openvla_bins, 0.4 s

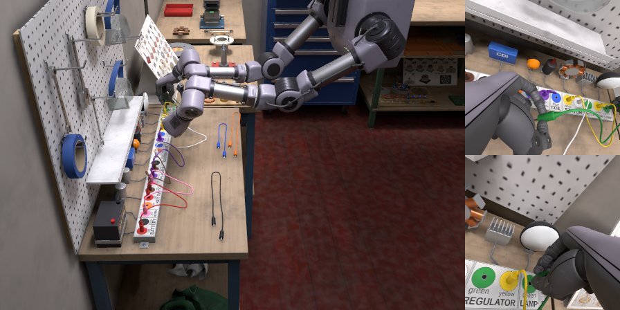R -278 -221 1989, -6 83 56, -93 -25 26, 3, tips 15 37 124, 21 55 126, 5 55 125, -12 43 56, -28 40 51. L -197 -118 1747, 13 1 99, 84 -54 -11, 1, tips 15 -35 108, 22 -56 109, 5 -45 63, -12 -43 55, -28 -39 51. Base. Camera 1000, 0 -83 -56

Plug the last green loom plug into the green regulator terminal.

131 139 134 128 128 128 0 128 129 128 128 127 128 128 127 128 128 128 128 128 128 128 128 128 128 128 128 128 1 128 128 128 128 128 128 128 128 128 128 128 128 128 128 128 128 128 128
